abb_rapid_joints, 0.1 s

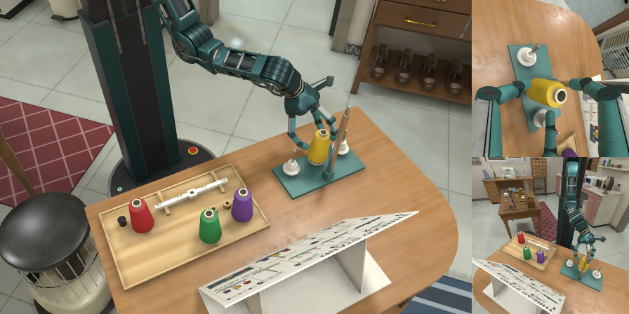R joints -16 25 79 36 -88 55, 595 222 123, 58 19 -79, 60 -75 26, 72, tips 0 -44 152, 38 22 152, -38 22 153. Torso joints 772. Camera 1064 -415 950, -50 38 -77, 59 81 1
MoveAbsJ [-16.5,25.5,78.8,36.0,-87.7,54.7], vmax, fine, tool0;
g_MoveTo 71.6;
Set_thumb [0.0,-44.4,152.3];
Set_index [37.9,21.9,152.1];
Set_middle [-38.2,22.0,152.6];
Set_torso [772.5];

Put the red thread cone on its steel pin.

MoveAbsJ [-16.9,23.5,90.9,34.9,-93.4,63.4], vmax, fine, tool0;
g_MoveTo 77.0;
Set_thumb [0.0,-46.6,152.3];
Set_index [40.5,23.6,152.1];
Set_middle [-40.6,23.7,152.6];
